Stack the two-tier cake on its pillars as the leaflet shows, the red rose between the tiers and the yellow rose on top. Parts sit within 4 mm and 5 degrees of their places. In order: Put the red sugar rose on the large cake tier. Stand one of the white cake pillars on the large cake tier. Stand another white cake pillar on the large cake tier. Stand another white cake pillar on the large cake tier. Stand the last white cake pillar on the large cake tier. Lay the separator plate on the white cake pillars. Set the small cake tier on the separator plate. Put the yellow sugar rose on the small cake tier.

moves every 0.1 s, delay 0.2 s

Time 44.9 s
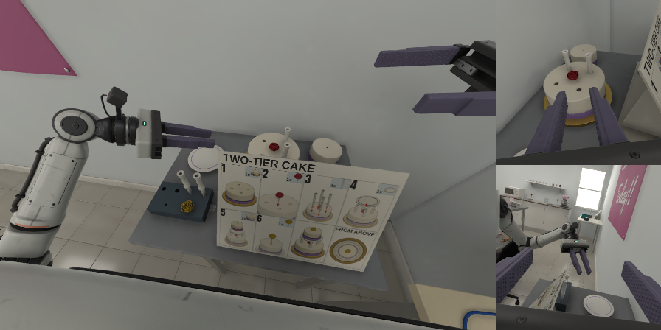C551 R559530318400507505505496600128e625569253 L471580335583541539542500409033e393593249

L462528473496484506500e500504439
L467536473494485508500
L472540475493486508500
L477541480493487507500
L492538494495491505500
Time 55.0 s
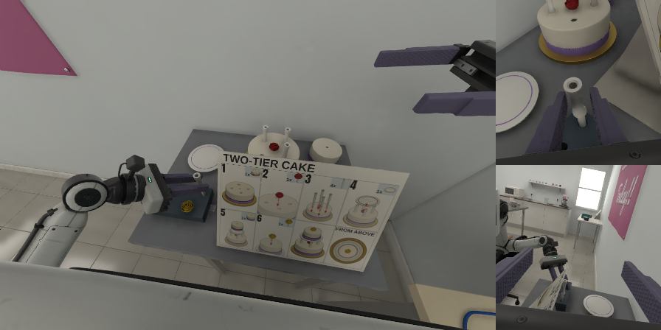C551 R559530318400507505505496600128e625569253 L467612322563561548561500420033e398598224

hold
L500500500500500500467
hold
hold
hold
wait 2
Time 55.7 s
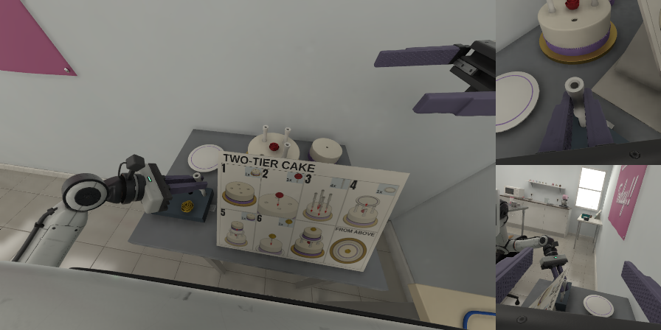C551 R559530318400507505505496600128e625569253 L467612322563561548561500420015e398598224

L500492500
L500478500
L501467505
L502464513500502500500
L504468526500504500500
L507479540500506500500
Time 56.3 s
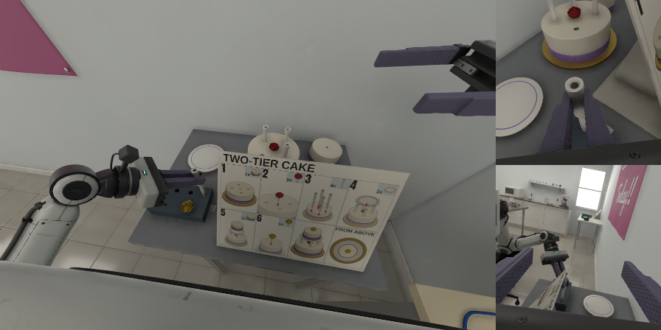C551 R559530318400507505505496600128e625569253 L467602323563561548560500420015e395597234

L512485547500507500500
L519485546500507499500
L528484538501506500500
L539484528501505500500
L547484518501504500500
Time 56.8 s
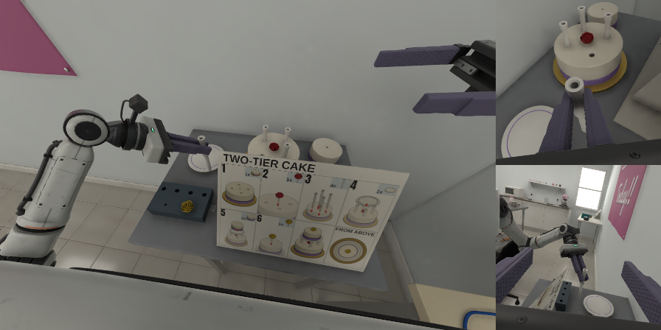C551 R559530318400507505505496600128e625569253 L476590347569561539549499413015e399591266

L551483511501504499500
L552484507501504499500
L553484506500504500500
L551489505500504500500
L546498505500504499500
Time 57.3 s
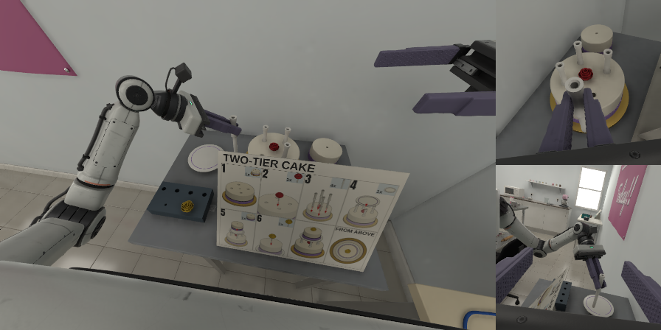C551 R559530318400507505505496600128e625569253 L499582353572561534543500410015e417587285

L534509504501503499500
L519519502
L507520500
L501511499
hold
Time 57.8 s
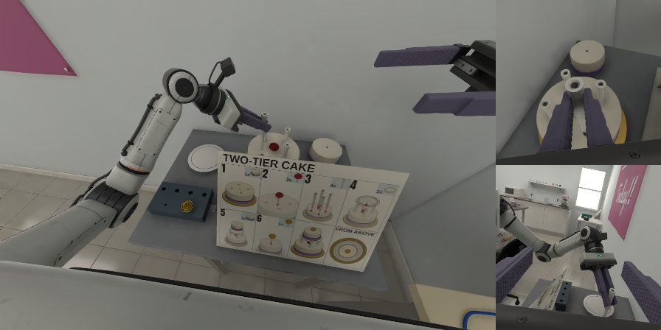C551 R559530318400507505505496600128e625569253 L517586356573561530538500408015e427588288

L500500500
hold
L500503500
L500507501
L500511501
L500511500
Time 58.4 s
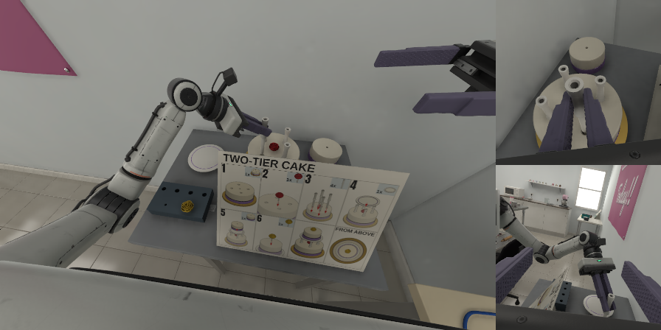C551 R559530318400507505505496600128e625569253 L517588356573561530538500408015e427589287

L500514500
L500520500
L500527500
L500531501
L500532500
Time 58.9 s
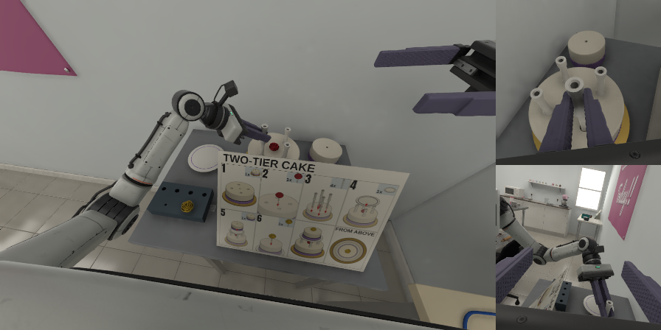C551 R559530318400507505505496600128e625569253 L517597356573561530538500408015e427593283

L500529500
L500519500500500500518
L500508500
hold
hold
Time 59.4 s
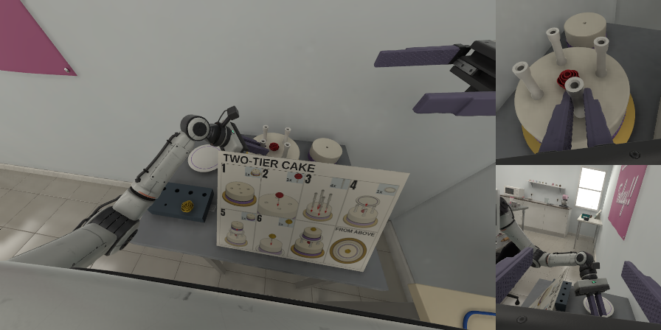C551 R559530318400507505505496600128e625569253 L517611356574561530538500408015e427596279

hold
hold
hold
L500500500
hold
hold
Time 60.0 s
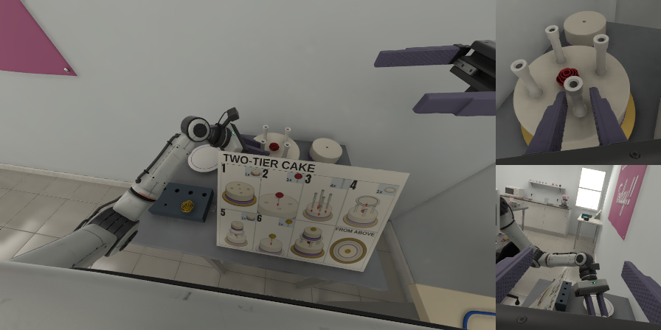C551 R559530318400507505505496600128e625569253 L517611356573561530538500408033e427596279

hold
L490491496
L481483494501501500535
L476481496504505499500
L476483500507509497500
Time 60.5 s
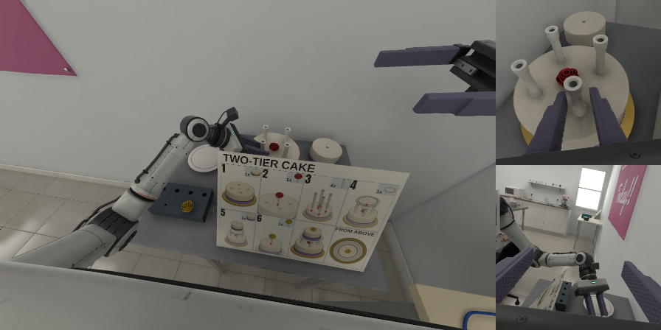C551 R559530318400507505505496600128e625569253 L514608355573561530538500407033e423596278

L475483504510512496500
L474482505511513496500
L472482504512513496500
L471485504513513496500
L469489503514512496500
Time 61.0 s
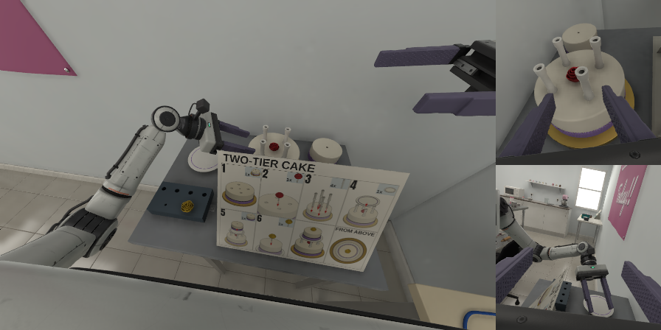C551 R559530318400507505505496600128e625569253 L501598355582552525520514403068e414593277

L468492502515511496500
L467498501516509497500
L466503500517507498500
L465508499518506499500
L465511498519504499500
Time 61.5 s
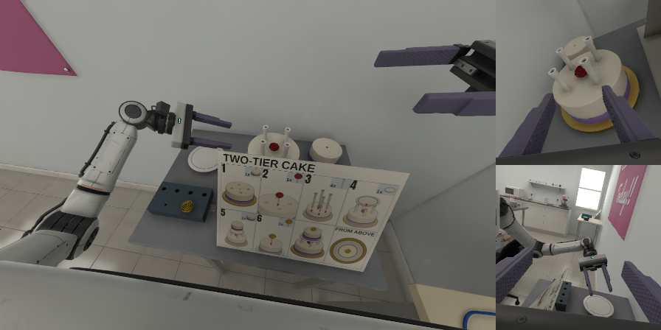C551 R559530318400507505505496600128e625569253 L483594356589540521503541409068e406592272

L465514498519502500500
L465515498518502501500
L465516498518502501500
L465516497519501502500
L465516497519501502500
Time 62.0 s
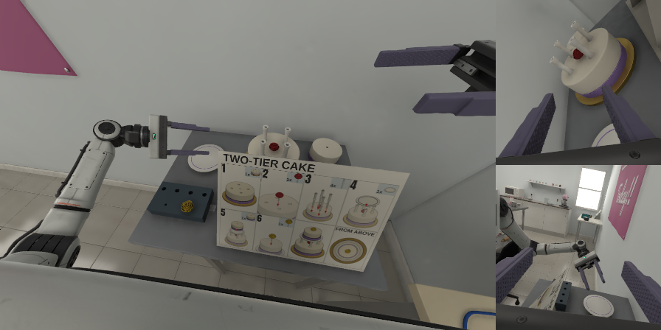C551 R559530318400507505505496600128e625569253 L464601355591532528498570428068e402595262

L465516497519501502500
L466516498518500503500
L466515497518500503500
L466515497519500504500
L466515497518499504500
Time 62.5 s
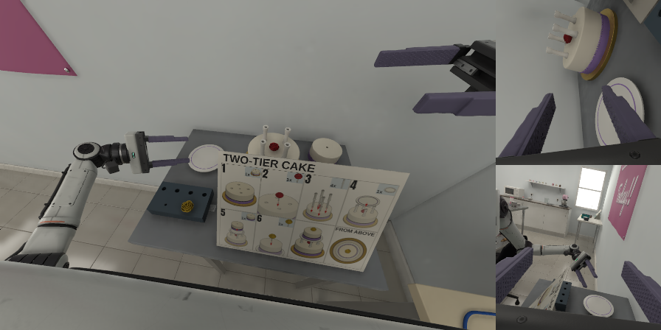C551 R559530318400507505505496600128e625569253 L445609353590524537493590457068e400597254

L467515498518499504500
L470515498517499504500
L481515500512499503500
L493515502506499502500
L499510502503500502500
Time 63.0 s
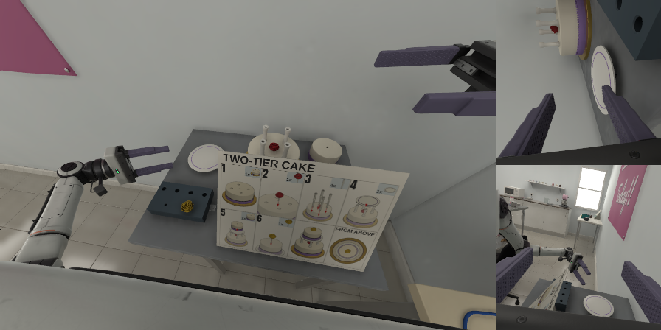C551 R559530318400507505505496600128e625569253 L427617351588517545487598489068e400597253

L500504501
hold
hold
L505510505
L511519510
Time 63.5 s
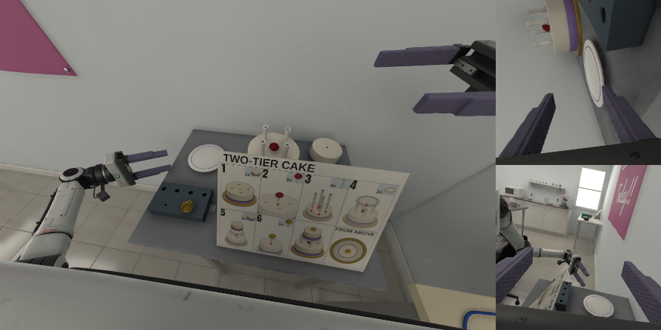C551 R559530318400507505505496600128e625569253 L427621352587517546485599493068e401597254

L520518513
L528513516
L538507519
L543503521
L534503516
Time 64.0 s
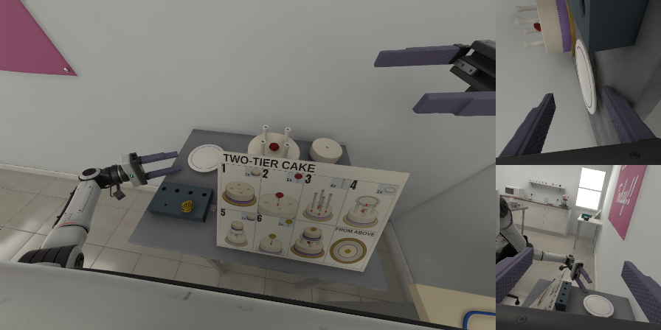C551 R559530318400507505505496600128e625569253 L436627358587516546486599493067e408599261

L520503509
L508503504
hold
L503503501
hold
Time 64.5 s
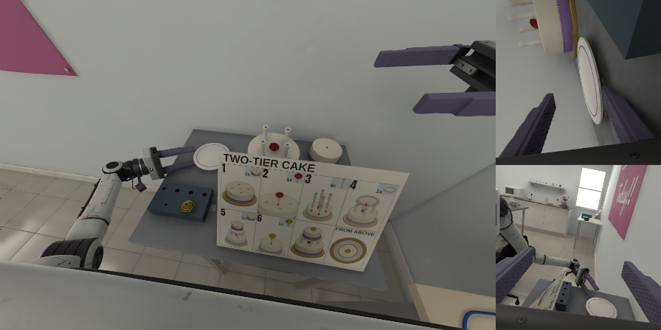C551 R559530318400507505505496600128e625569253 L447627364587517546485599492067e412600264

hold
L503503500500500500460
L503503500500500500460
L502503500500500499460
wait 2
L502501500500499500460
L501500500501499499469
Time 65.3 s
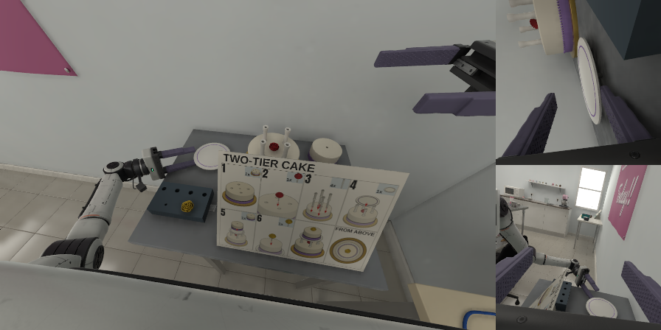C551 R559530318400507505505496600128e625569253 L448628364587517545485598492042e412600264

L500499500501500499500
hold
L499500501
hold
hold
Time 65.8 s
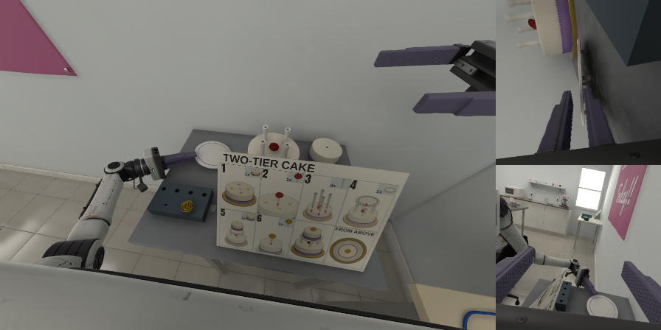C551 R559530318400507505505496600128e625569253 L448628364587517546485599492004e412600263

L500496500501500498500
L500486500502500496500
L501474500503500494500
L502463500504500492500
L504457499504501492500
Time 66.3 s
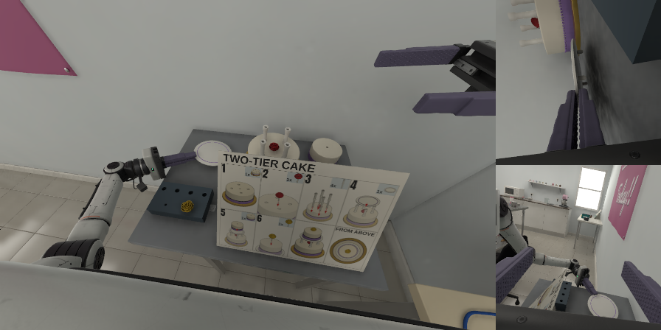C551 R559530318400507505505496600128e625569253 L448624364587514546488599493004e412601263

L508457500504501493500e499502495
L511462500503500495500e500502495
L512472500
L509483500501500498500
L504493500
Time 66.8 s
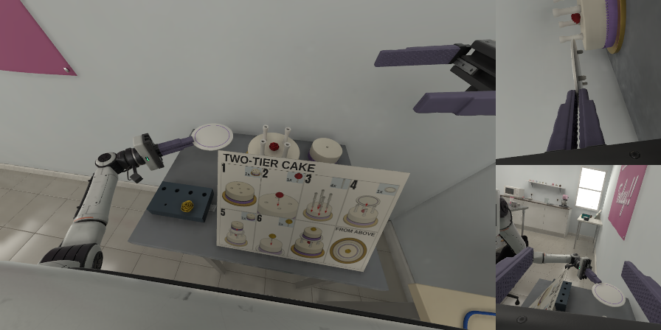C551 R559530318400507505505496600128e625569253 L452603364588502547499600499004e412602260

hold
L500499500
hold
L505497500500501500500
L515492500500502500500
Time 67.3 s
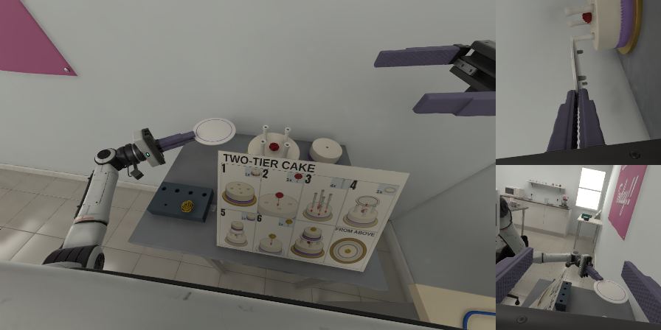C551 R559530318400507505505496600128e625569253 L454600364588500547500600500004e413602260

L527486500500504499500
L539481499501506499500
L546480498501506498500
L549484496500506498500
L549489494501506499500
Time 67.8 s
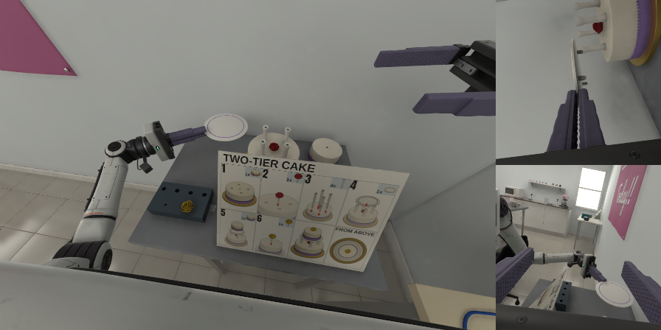C551 R559530318400507505505496600128e625569253 L472592364592499539501600500004e418602264

L550495493501506499500
L550499491500506498500
L550503490500505499500
L546504491501504499500
L536504492501504499500
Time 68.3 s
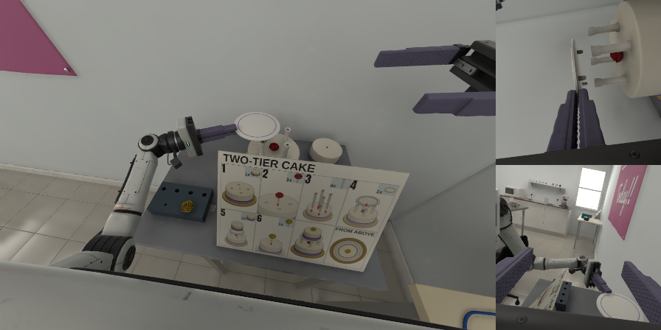C551 R559530318400507505505496600128e625569253 L497591361596498529502600500004e429604267

L524503495
L511502497
L502500499
hold
hold
